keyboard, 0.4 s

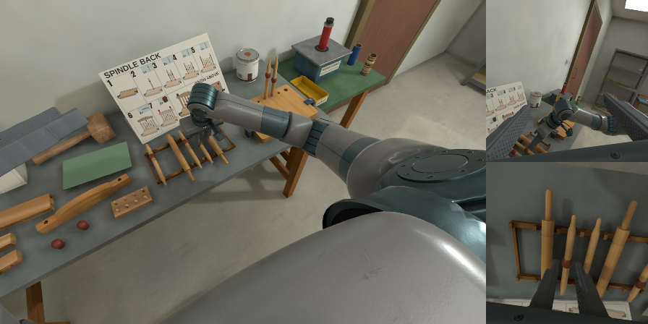R -151 635 532, -19 94 28, -86 -2 -51, 27. L -279 250 252, 58 7 81, 75 -44 -50, 128. Base. Camera 706, 0 83 56, 100 0 0

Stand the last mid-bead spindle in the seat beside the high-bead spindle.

R> f1
